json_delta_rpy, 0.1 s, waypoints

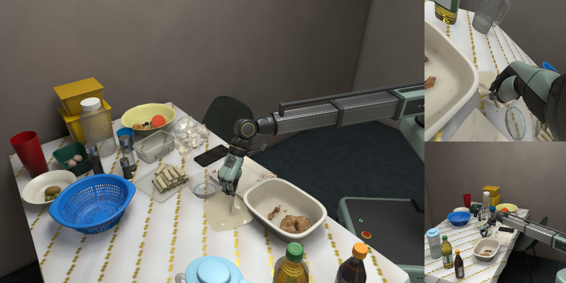R 873 368 823, 0 0 -100, 51 86 0, 0, tips 15 39 125, 24 51 125, 6 49 126, -10 43 56. Camera 822 1217 1614, 11 -82 -56, -99 -10 -5

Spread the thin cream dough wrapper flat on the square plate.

{"arm": {"position": {"x": -26.2, "y": -58.8, "z": 2.2}, "rotation": {"roll": 0.0, "pitch": -0.1, "yaw": 16.6}, "grip": 0.01, "thumb": {"thumb_x": 1.3, "thumb_y": 15.3, "thumb_z": -5.1}, "index": {"index_x": -1.3, "index_y": -5.0, "index_z": -2.0}, "middle": {"middle_x": -0.4, "middle_y": -8.8, "middle_z": -4.4}, "ring": {"ring_x": 0.1, "ring_y": -1.6, "ring_z": 1.2}}}
